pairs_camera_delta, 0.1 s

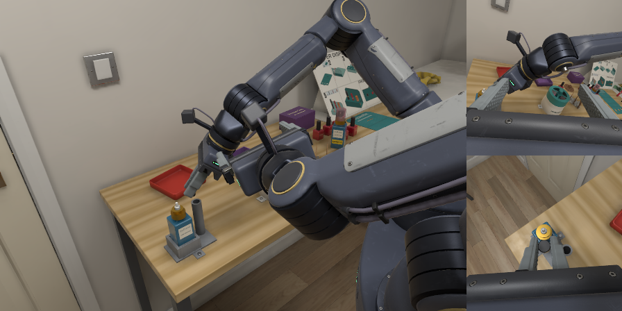R -96 73 719, -54 77 34, -10 -46 88, 18. L 35 -20 549, -21 -29 93, 90 -44 6, 110. Base. Camera 564, -7 -88 -47

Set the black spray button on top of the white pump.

R: position x=-2 y=+2 z=-1 rotation rx=+0.2 ry=-0.6 rz=-0.2 grip=-10 | L: position x=+0 y=+0 z=+0 rotation rx=+0.1 ry=+0.0 rz=+0.1 | base forward=+0 left=+0 turn_left=+0.0
